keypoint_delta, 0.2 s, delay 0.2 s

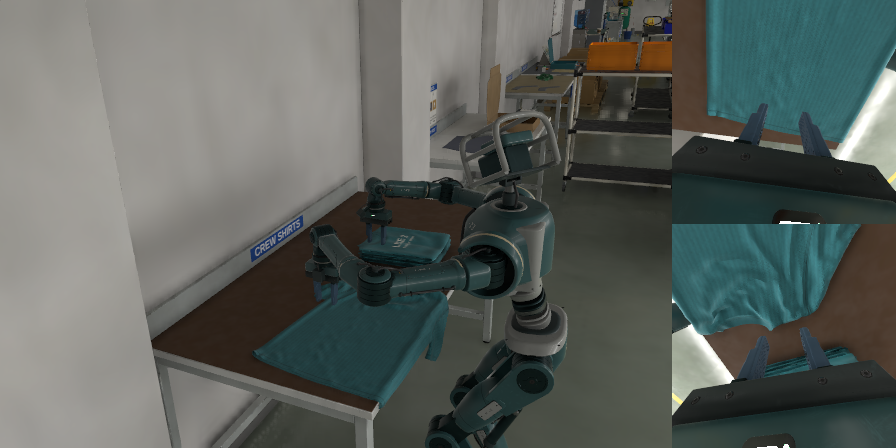R 112 841 1956, 0 100 0, -86 -1 50, 44. L -68 846 1533, 0 100 0, 87 0 -50, 44. Base. Camera 1829, -2 37 93, 100 5 0

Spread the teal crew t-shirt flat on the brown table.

R500500501 L501500500499499501499499501 B514523469
